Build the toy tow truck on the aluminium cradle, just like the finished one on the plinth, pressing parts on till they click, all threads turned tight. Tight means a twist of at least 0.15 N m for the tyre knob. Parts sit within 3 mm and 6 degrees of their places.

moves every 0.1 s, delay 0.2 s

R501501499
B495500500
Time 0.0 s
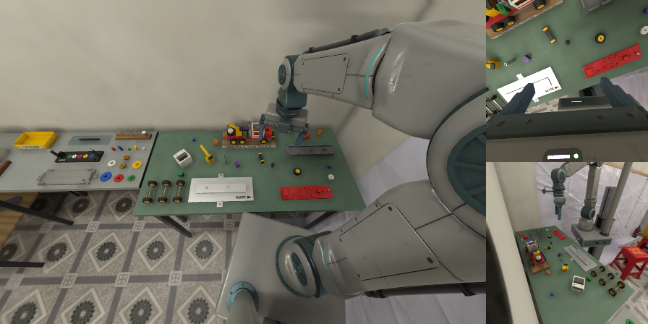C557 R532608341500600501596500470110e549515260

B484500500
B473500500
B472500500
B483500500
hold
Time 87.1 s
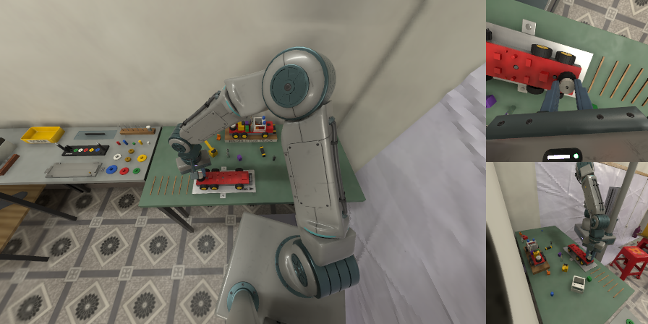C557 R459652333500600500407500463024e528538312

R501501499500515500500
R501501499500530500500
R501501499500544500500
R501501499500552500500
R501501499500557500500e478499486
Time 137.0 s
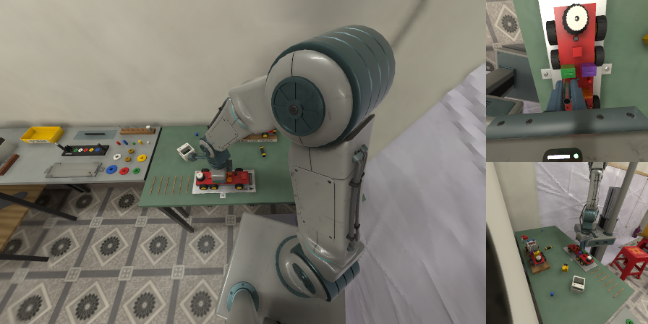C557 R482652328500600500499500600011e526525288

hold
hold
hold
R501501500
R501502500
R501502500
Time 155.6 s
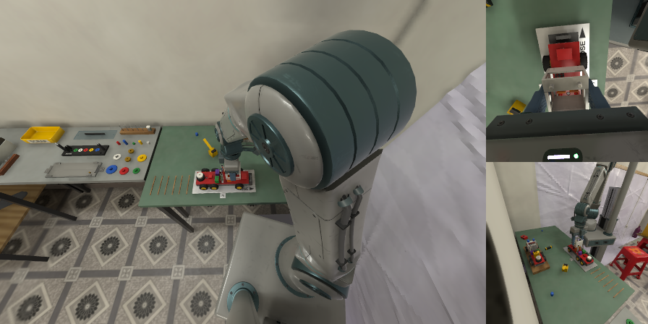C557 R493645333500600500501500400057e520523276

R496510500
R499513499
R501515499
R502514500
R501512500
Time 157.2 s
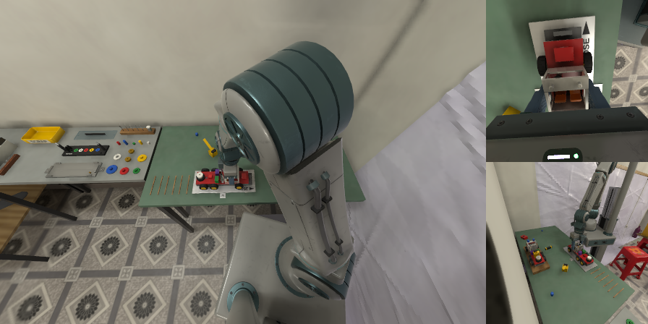C557 R491655334499600501501501400057e514527282

R501501499500500500517
hold
hold
hold
R501498500
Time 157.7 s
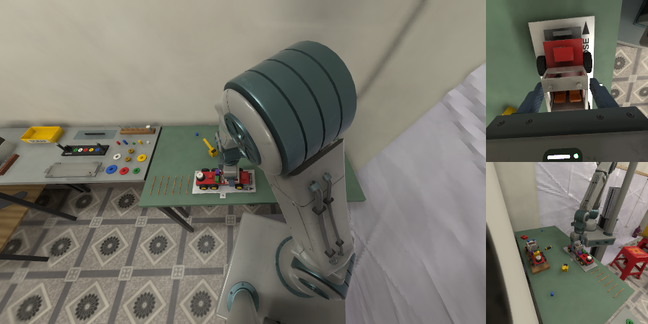C557 R491654333500600501501501400074e514526281

R501487500
R502474500
R504462503
R508459508500499500500
R517467518500498500500
R527479528500497500500
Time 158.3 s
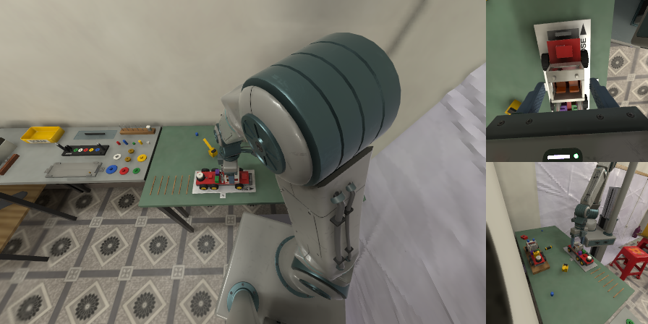C557 R492645334499600501501501400074e520523276

R536494538500496500500
R542505545500495500500
R545514548500494499500
R544519548500494499500
R542524546500494500500
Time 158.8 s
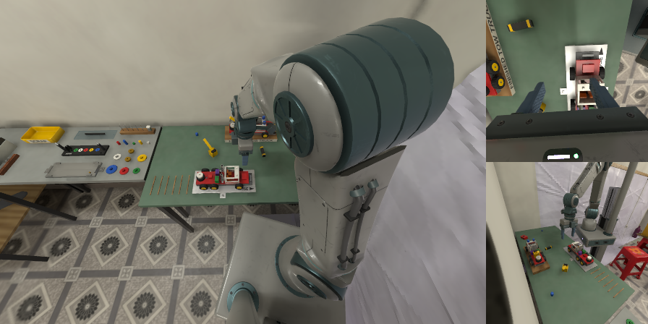C557 R506635349499600501507501400074e525522280

R540528543500495500500
R532531533501496500500
R521532521
R510529509
R504523503
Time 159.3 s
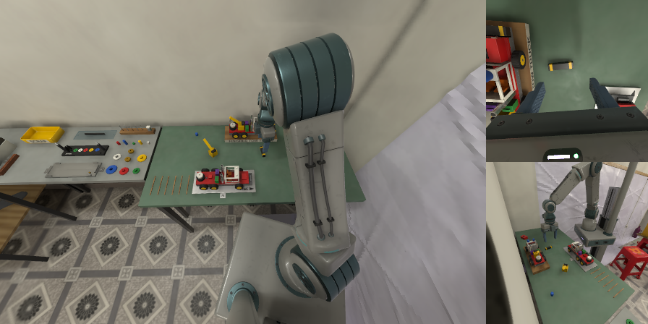C557 R527648371500600500517500401074e525533302

R500513499
R500504499
hold
hold
hold
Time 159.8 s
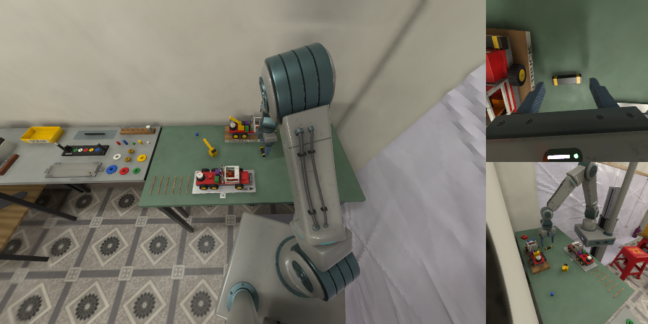C557 R529657374500600501517501402074e525537309

hold
hold
R500501500
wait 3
R502511500
R502520500
R502523499
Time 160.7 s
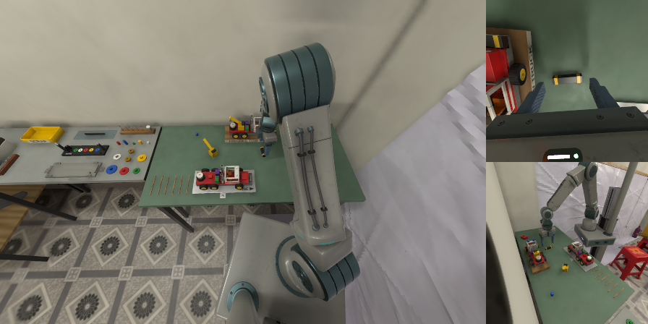C557 R529657374500600501517501402074e525537309

R501517499
R501512499
R501507500500499500460
R501504500500499500460
R501502500500500500460
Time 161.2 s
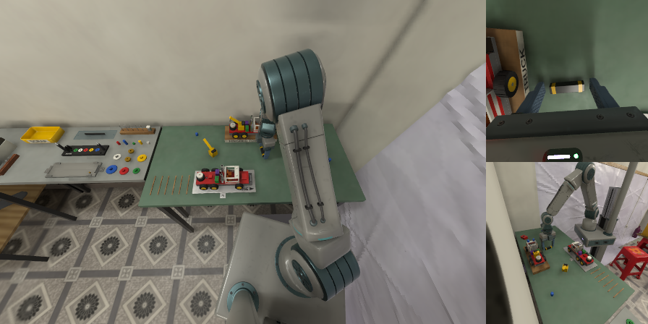C557 R529665374500600501517501402074e524541314

R501501500500500500490
R501499499500500500490
R500489498500500501490
R499477494500501501500
R494468481500503500500
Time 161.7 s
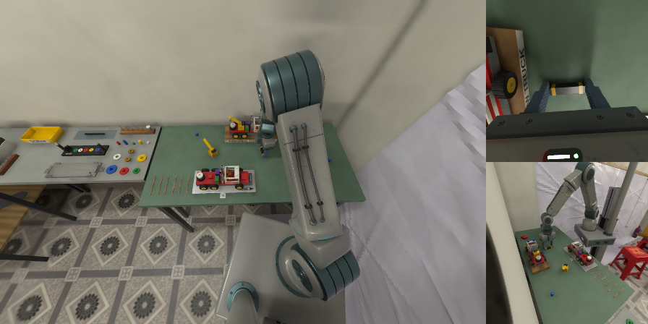C557 R529665374500600501518501402057e524542314

R487466465500505500500
R481471451500506500500
R479480443499507500500
R477490439499507500500
R477497441499507500500e493486461
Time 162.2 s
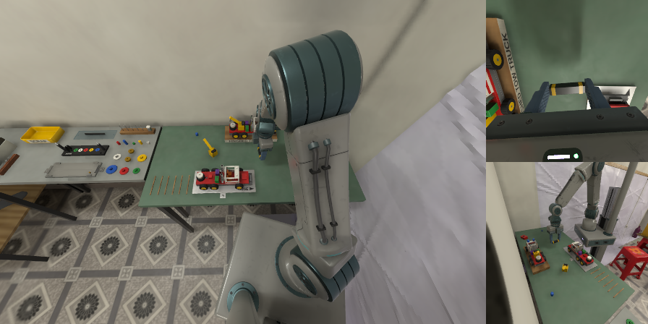C557 R522650358500600501511501401057e525530297

R483505453500505500500
R489511469
R495516484499501500500
R498516493
R500511498
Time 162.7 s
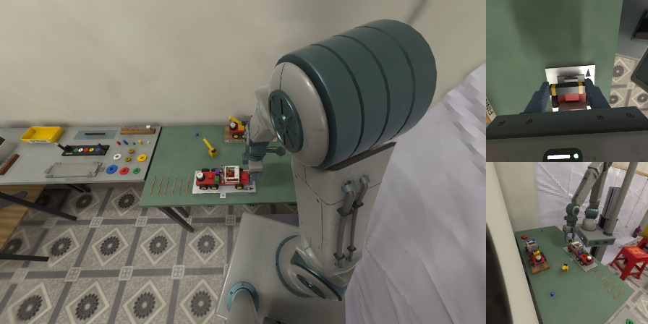C557 R513651335500600501502501400057e525522280

hold
hold
hold
R501503501
R501504501
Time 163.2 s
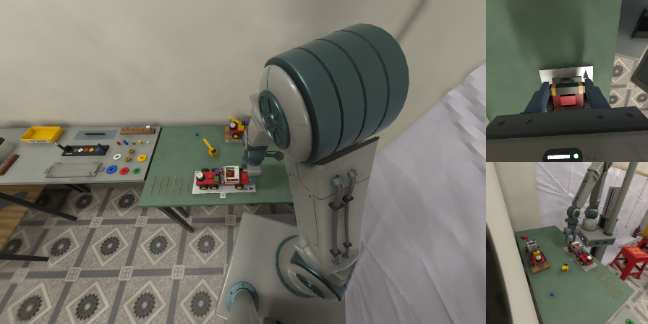C557 R512654334500600500502500400057e523524282

R501506500
R501508500
R501509499
R501509500
R501509500
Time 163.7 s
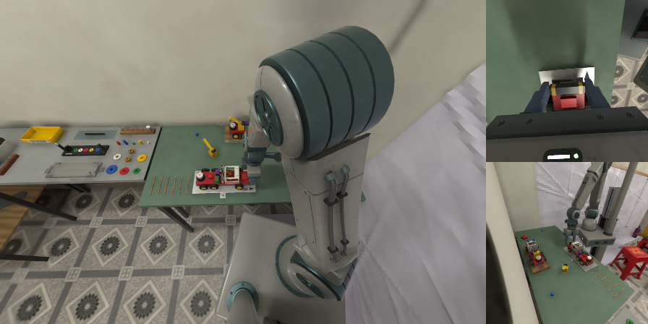C557 R512657334500600500502500400057e522525284

R502510500
R501513500
R501511500
R501511500
R501511500500501500500
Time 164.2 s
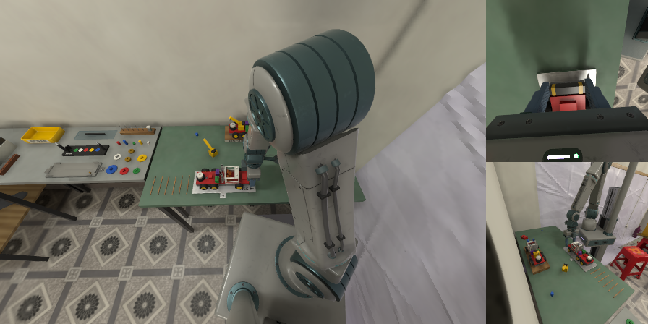C557 R512660334500600501502501400057e520526287

hold
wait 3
R501507500
R501503500
R501502500
R501502500500500500517
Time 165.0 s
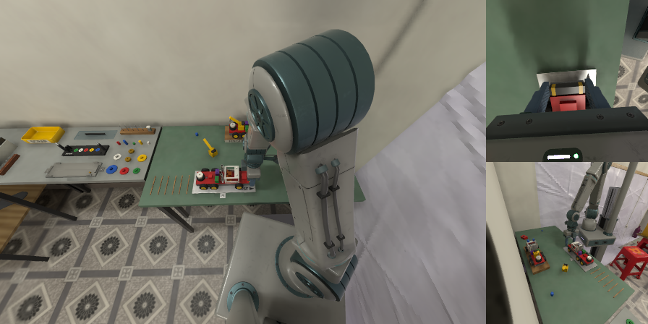C557 R512660334500600501502501400057e520526287

hold
R501501500
hold
R501499500
R501489500
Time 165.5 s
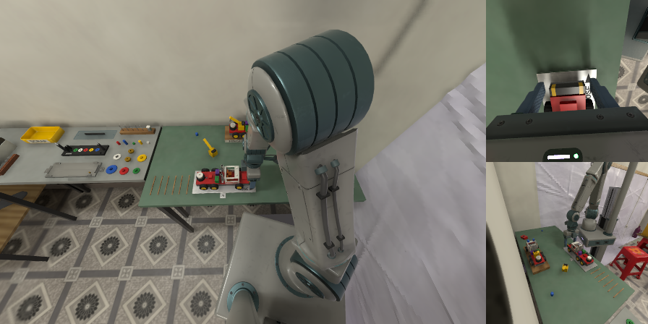C557 R512660334500600500502500400074e520526286

R503478501500499501500
R507473505500496501500
R514476512500492500500
R525480526500484500500
R537484537500477500500
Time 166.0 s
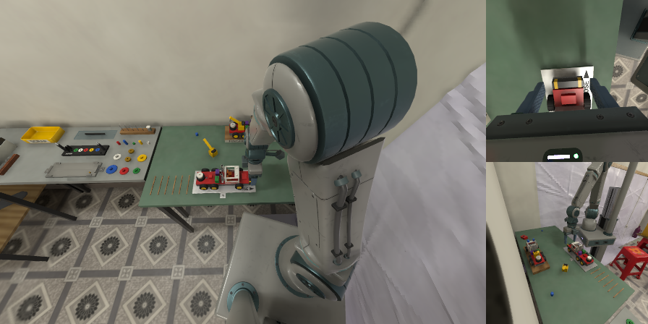C557 R513652335499600501504501400074e524523281

R545491544500471500500
R546497545500466500492
R546501545500462500500
R547503546500459500500
R546505546500458500500
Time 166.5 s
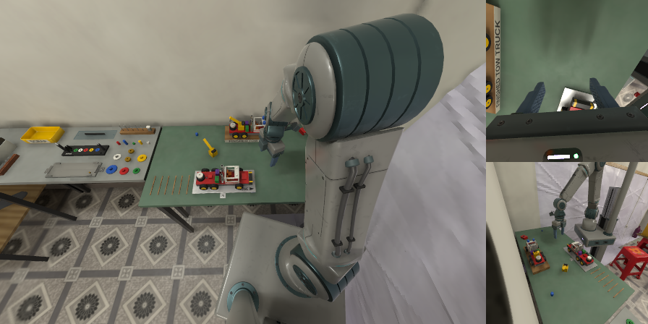C557 R531644353499600500545501411074e532524289

R546506546500457500500
R546506545501456500500
R546506545501457500500
R546506545501459500500
R546506546501461500500e524529534
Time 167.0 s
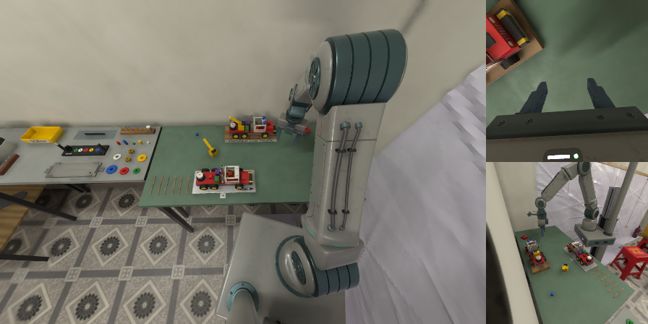C557 R555646376500600500594500466066e544533308

R546508545501464500500e524533533
R544511544501469500500e524536532
R539515538501476500500
R531518530501482500500
R519518519501489500500
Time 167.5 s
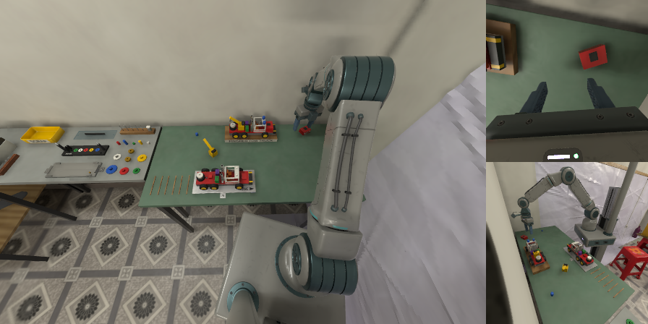C557 R579650399500600500595500531066e561548325

R509515510501494500500
R503509503
hold
R501501499500500500500
hold
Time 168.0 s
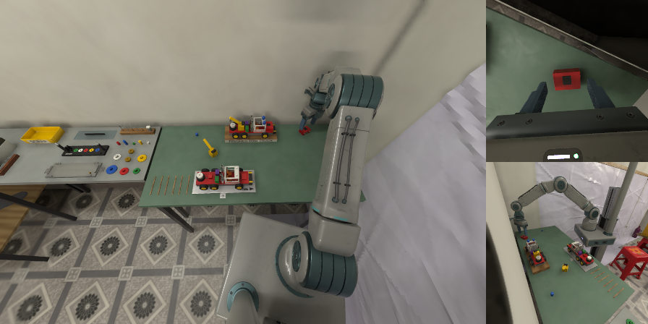C557 R588657408500600501587500549066e568560332

R501502500
R501510499
R501517499
R501519499
R501516500
R501511499
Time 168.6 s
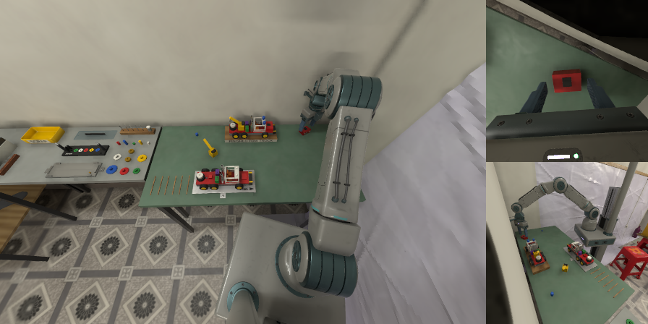C557 R588659408500600500587500549066e568561333

R501506500500500500460
R501503500500500500460
R501502500500500500460
R501502500500500500490
R501500499500500500490
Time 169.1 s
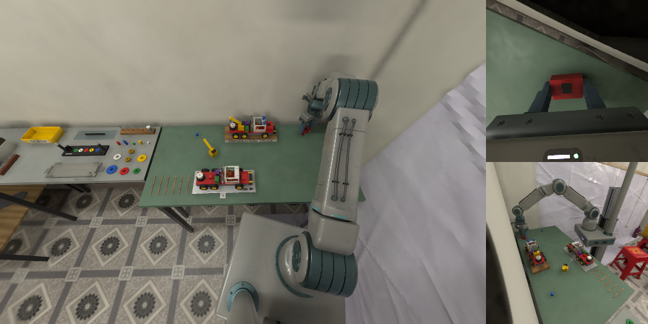C557 R588665408500600500587500549049e569563334

R500493499500500500490
R497483496500499500500
R487476487500496500500
R474474475500492500500
R463476465500488500500
R456480459499485500500
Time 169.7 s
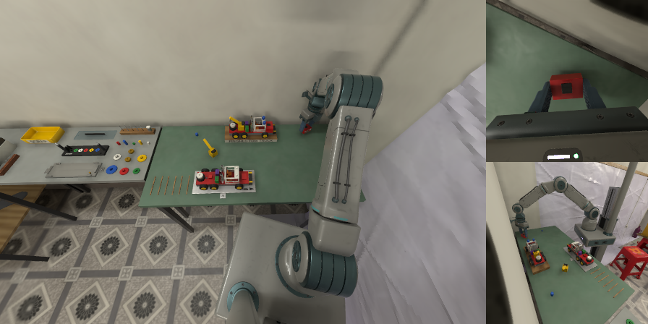C557 R585659406500600500586500551049e567558331

R453485456499483500500
R452487455499481500500
R452487454500479501500
R453487455500479501500
R453488455499478500500
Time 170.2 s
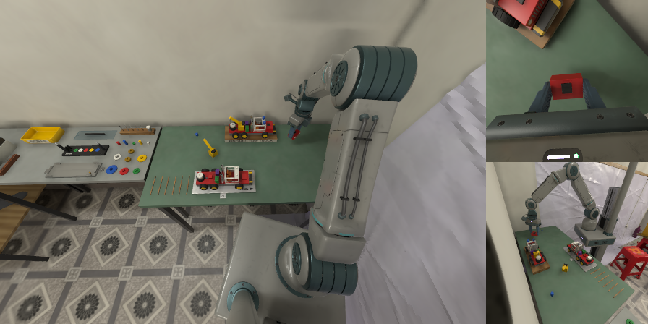C557 R563649386501600501569499572049e557538315

R453488455499478500500
R453488455499478500500
R454488455500479501500
R453489456500480501500
R453489456500481500500
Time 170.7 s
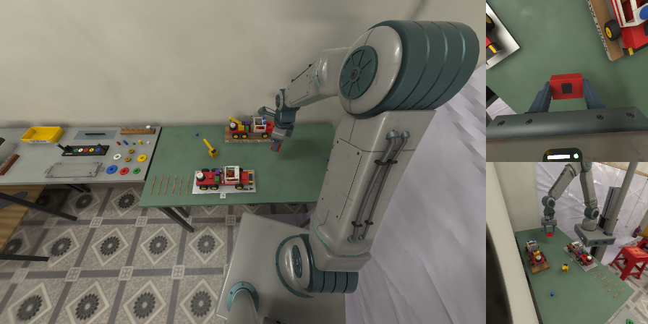C557 R538642363501600501537499593049e549525296

R453491455499483500500
R455495456499486500500
R464503465499490501500
R476510476500493501500
R488519488
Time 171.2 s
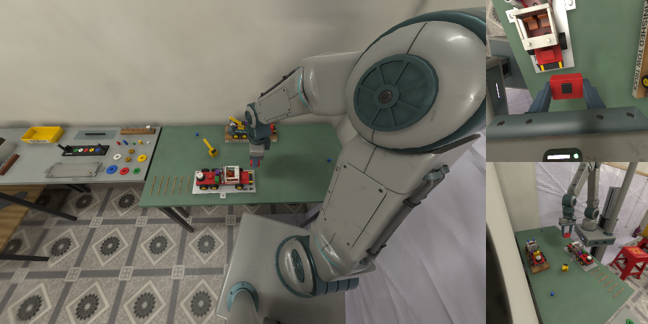C557 R512637341501600501506499600049e544519280

R495524495500498500500
R499526499
R501522500
R502513499e489507514
Re491504507
